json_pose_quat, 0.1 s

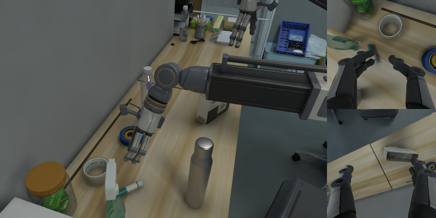R 588 18 304, 0 0 -100, 0 100 0, 126, tips 0 -75 146, 12 74 147, -12 74 147. L 647 533 97, 15 46 -88, 69 -68 -24, 31, tips 0 25 146, 12 -24 147, -12 -23 146. Camera 277 878 628, 48 -64 -60, -78 -62 3
{"right": {"position": [0.588, 0.018, 0.304], "rotation": [0.001, 0.000, -1.000, 0.000], "gripper": 0.126, "thumb": [0.000, -0.075, 0.146], "index": [0.012, 0.074, 0.147], "middle": [-0.012, 0.074, 0.147]}, "left": {"position": [0.647, 0.533, 0.097], "rotation": [0.191, -0.903, -0.350, -0.157], "gripper": 0.031, "thumb": [0.000, 0.025, 0.146], "index": [0.012, -0.024, 0.147], "middle": [-0.012, -0.023, 0.146]}}

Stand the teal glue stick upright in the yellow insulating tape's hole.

{"right": {"rotation": [0.000, 0.001, -1.000, 0.000]}, "left": {"position": [0.621, 0.557, 0.089], "rotation": [0.185, -0.880, -0.406, -0.161], "middle": [-0.012, -0.024, 0.146]}}
